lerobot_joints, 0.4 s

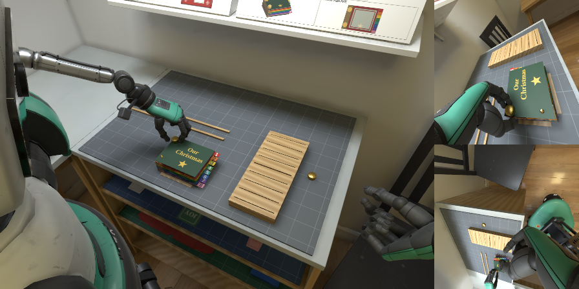R joints 61 66 -52 105 -68 67 -51, 499 -153 237, 18 97 -13, 1 -13 -99, 6, tips 15 32 124, 15 63 126, 7 44 74, -10 40 66, -21 39 60. L joints 36 103 -59 119 107 -27 -31, 378 365 69, 0 1 -100, -81 59 1, 26, tips 15 -26 125, 24 -67 125, 6 -68 125, -10 -40 66, -21 -39 60. Torso joints 282. Base. Camera 142 -237 667, 38 59 -71, 81 -59 -6
{"right_j1.pos": 60.6, "right_j2.pos": 66.1, "right_j3.pos": -51.8, "right_j4.pos": 104.7, "right_j5.pos": -68.4, "right_j6.pos": 67.1, "right_j7.pos": -51.4, "right_grip.pos": 6, "right_thumb_x.pos": 15.0, "right_thumb_y.pos": 32.0, "right_thumb_z.pos": 123.9, "right_index_x.pos": 15.2, "right_index_y.pos": 62.6, "right_index_z.pos": 125.6, "right_middle_x.pos": 6.6, "right_middle_y.pos": 43.8, "right_middle_z.pos": 74.1, "right_ring_x.pos": -9.7, "right_ring_y.pos": 40.2, "right_ring_z.pos": 65.8, "right_little_x.pos": -21.1, "right_little_y.pos": 38.8, "right_little_z.pos": 59.9, "left_j1.pos": 35.8, "left_j2.pos": 103.2, "left_j3.pos": -58.9, "left_j4.pos": 119.5, "left_j5.pos": 107.2, "left_j6.pos": -26.7, "left_j7.pos": -31.2, "left_grip.pos": 27, "left_thumb_x.pos": 15.2, "left_thumb_y.pos": -26.3, "left_thumb_z.pos": 124.6, "left_index_x.pos": 24.1, "left_index_y.pos": -67.0, "left_index_z.pos": 125.4, "left_middle_x.pos": 6.4, "left_middle_y.pos": -68.0, "left_middle_z.pos": 125.0, "left_ring_x.pos": -9.7, "left_ring_y.pos": -40.2, "left_ring_z.pos": 65.9, "left_little_x.pos": -21.1, "left_little_y.pos": -38.9, "left_little_z.pos": 59.7, "t1.pos": 282.2, "forward.pos": 0.0, "left.pos": 0.0, "turn_left.pos": 0.0}

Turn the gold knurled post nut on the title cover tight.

{"right_j1.pos": 60.7, "right_j2.pos": 66.0, "right_j3.pos": -51.8, "right_j4.pos": 104.7, "right_j5.pos": -68.5, "right_j6.pos": 67.1, "right_j7.pos": -51.3, "right_grip.pos": 7, "right_thumb_x.pos": 15.1, "right_thumb_y.pos": 32.4, "right_thumb_z.pos": 124.0, "right_index_x.pos": 15.2, "right_index_y.pos": 62.1, "right_index_z.pos": 125.4, "right_middle_x.pos": 6.6, "right_middle_y.pos": 43.9, "right_middle_z.pos": 74.2, "right_ring_x.pos": -9.7, "right_ring_y.pos": 40.2, "right_ring_z.pos": 65.4, "right_little_x.pos": -20.8, "right_little_y.pos": 38.7, "right_little_z.pos": 59.9, "left_j1.pos": 30.0, "left_j2.pos": 105.0, "left_j3.pos": -54.7, "left_j4.pos": 121.5, "left_j5.pos": 101.1, "left_j6.pos": -22.6, "left_j7.pos": -20.8, "left_grip.pos": 3, "left_thumb_x.pos": 15.1, "left_thumb_y.pos": -36.2, "left_thumb_z.pos": 122.7, "left_index_x.pos": 23.2, "left_index_y.pos": -60.7, "left_index_z.pos": 124.4, "left_middle_x.pos": 6.4, "left_middle_y.pos": -61.8, "left_middle_z.pos": 124.0, "left_ring_x.pos": -9.8, "left_ring_y.pos": -40.8, "left_ring_z.pos": 65.0, "left_little_x.pos": -21.0, "left_little_y.pos": -38.9, "left_little_z.pos": 58.7, "t1.pos": 282.0, "forward.pos": 0.0, "left.pos": 0.0, "turn_left.pos": 0.0}
